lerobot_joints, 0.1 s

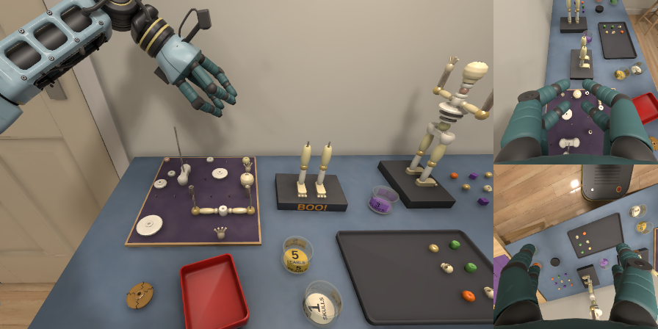R joints 162 45 -125 85 -45 116 125, 381 -280 298, 0 0 -100, 0 100 0, 112, tips 19 -66 131, 19 66 131, -19 66 131, -19 -66 131. L joints 116 59 -89 81 -49 82 -132, 531 221 221, 22 -66 -72, -95 -31 0, 16, tips 19 17 131, 19 -16 131, -19 -16 130, -19 16 131. Torso joints 448. Base. Head 20 37. Camera 134 30 402, 75 27 -61, 34 -94 0
{"right_j1.pos": 162.4, "right_j2.pos": 45.5, "right_j3.pos": -125.3, "right_j4.pos": 85.3, "right_j5.pos": -45.1, "right_j6.pos": 115.6, "right_j7.pos": 124.7, "right_grip.pos": 100, "right_thumb_x.pos": 18.6, "right_thumb_y.pos": -65.9, "right_thumb_z.pos": 131.1, "right_index_x.pos": 18.6, "right_index_y.pos": 65.7, "right_index_z.pos": 131.2, "right_middle_x.pos": -18.6, "right_middle_y.pos": 65.7, "right_middle_z.pos": 131.2, "right_ring_x.pos": -18.6, "right_ring_y.pos": -65.7, "right_ring_z.pos": 131.2, "left_j1.pos": 115.8, "left_j2.pos": 58.6, "left_j3.pos": -89.0, "left_j4.pos": 80.8, "left_j5.pos": -48.6, "left_j6.pos": 82.5, "left_j7.pos": -132.5, "left_grip.pos": 14, "left_thumb_x.pos": 18.6, "left_thumb_y.pos": 16.6, "left_thumb_z.pos": 131.0, "left_index_x.pos": 18.6, "left_index_y.pos": -15.6, "left_index_z.pos": 130.7, "left_middle_x.pos": -18.6, "left_middle_y.pos": -15.5, "left_middle_z.pos": 130.4, "left_ring_x.pos": -18.6, "left_ring_y.pos": 16.1, "left_ring_z.pos": 130.6, "t1.pos": 447.8, "forward.pos": 0.0, "left.pos": 0.0, "turn_left.pos": 0.0, "pan.pos": 19.8, "tilt.pos": 37.2}

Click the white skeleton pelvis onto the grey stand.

{"right_j1.pos": 162.4, "right_j2.pos": 45.4, "right_j3.pos": -125.3, "right_j4.pos": 85.3, "right_j5.pos": -45.1, "right_j6.pos": 115.6, "right_j7.pos": 124.7, "right_grip.pos": 100, "right_thumb_x.pos": 18.6, "right_thumb_y.pos": -65.8, "right_thumb_z.pos": 131.2, "right_index_x.pos": 18.6, "right_index_y.pos": 65.7, "right_index_z.pos": 131.2, "right_middle_x.pos": -18.6, "right_middle_y.pos": 65.7, "right_middle_z.pos": 131.2, "right_ring_x.pos": -18.6, "right_ring_y.pos": -65.7, "right_ring_z.pos": 131.2, "left_j1.pos": 115.6, "left_j2.pos": 62.9, "left_j3.pos": -87.3, "left_j4.pos": 74.2, "left_j5.pos": -47.8, "left_j6.pos": 91.7, "left_j7.pos": -140.7, "left_grip.pos": 15, "left_thumb_x.pos": 18.6, "left_thumb_y.pos": 16.8, "left_thumb_z.pos": 131.2, "left_index_x.pos": 18.6, "left_index_y.pos": -16.3, "left_index_z.pos": 130.9, "left_middle_x.pos": -18.6, "left_middle_y.pos": -16.1, "left_middle_z.pos": 130.6, "left_ring_x.pos": -18.6, "left_ring_y.pos": 16.9, "left_ring_z.pos": 130.8, "t1.pos": 447.8, "forward.pos": 0.0, "left.pos": -0.1, "turn_left.pos": 0.0, "pan.pos": 19.8, "tilt.pos": 37.2}
